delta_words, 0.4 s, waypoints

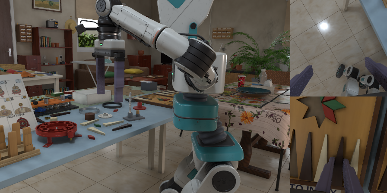R 282 395 1882, 0 100 0, 61 0 79, 21. L -108 155 796, 0 100 0, -51 0 86, 128. Base. Camera 427, 1 20 98, 100 -3 0

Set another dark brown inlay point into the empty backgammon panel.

R right 0 tipaway 0 open 15 L tipaway 0 B500500500
